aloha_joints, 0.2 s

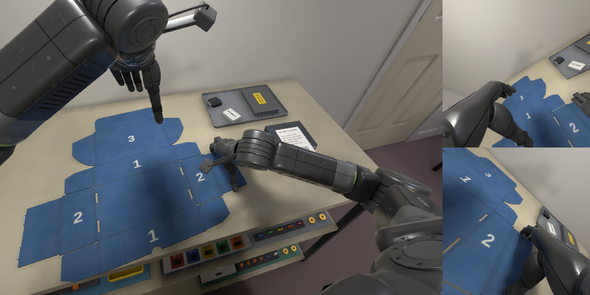R joints 34 52 -42 126 27 -82 55, 442 -230 -1, 1 0 -100, 100 -4 1, 96, tips 15 -31 110, 21 123 112, 4 126 112, -13 121 113, -28 117 93. L joints 92 -1 -61 89 45 -112 70, 498 -79 254, 0 0 -100, -100 0 0, 96, tips 15 12 123, 21 -106 124, 4 -106 125, -13 -107 122, -28 -104 102. Torso joints 238. Base. Head -26 44. Camera 111 -38 524, 59 -32 -75, -44 -90 4
[1.601, -0.012, -1.064, 1.560, 0.793, -1.950, 1.226, 1.00, 0.015, 0.012, 0.123, 0.021, -0.106, 0.124, 0.004, -0.106, 0.125, -0.013, -0.107, 0.122, -0.028, -0.104, 0.102, 0.586, 0.902, -0.732, 2.202, 0.479, -1.439, 0.967, 1.00, 0.015, -0.031, 0.110, 0.021, 0.123, 0.112, 0.004, 0.126, 0.112, -0.013, 0.121, 0.113, -0.028, 0.117, 0.093, 0.238, 0.000, 0.000, 0.000, -0.455, 0.759]

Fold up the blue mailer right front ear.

[1.602, -0.012, -1.064, 1.560, 0.793, -1.950, 1.226, 1.00, 0.015, 0.012, 0.123, 0.021, -0.106, 0.124, 0.004, -0.106, 0.125, -0.013, -0.107, 0.122, -0.028, -0.104, 0.102, 0.585, 0.901, -0.733, 2.202, 0.485, -1.444, 0.967, 1.00, 0.015, -0.027, 0.113, 0.021, 0.119, 0.115, 0.004, 0.123, 0.113, -0.013, 0.120, 0.113, -0.029, 0.115, 0.094, 0.238, 0.000, 0.000, 0.000, -0.455, 0.759]
